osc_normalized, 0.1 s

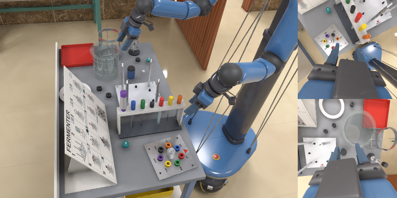R 652 -146 233, 40 -14 -91, 14 -97 21, 50. L 476 300 225, 33 -27 -91, -64 -77 0, 50. Base. Camera 865 900 959, -23 -66 -72, -96 27 7

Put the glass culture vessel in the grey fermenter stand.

[0.000, 0.000, 0.000, 0.000, 0.000, 0.000, -0.06, 0.000, 0.000, 0.000, 0.000, 0.000, 0.000, -0.06, 0.064, 0.028, -0.008]
